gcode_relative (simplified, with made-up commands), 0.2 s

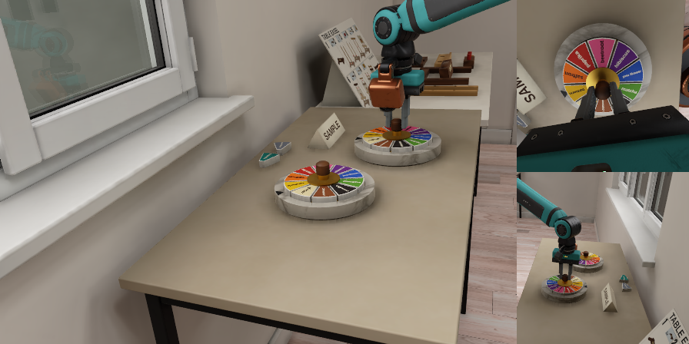R 536 -447 74, 0 0 -100, -96 29 0, 26. Camera 551 712 447, 26 -89 -38, -97 -24 -10

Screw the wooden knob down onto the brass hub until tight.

G91 G1 X0.5 Y0.2 Z-0.1 A0.5 B0.0 C-22.6 S17.9
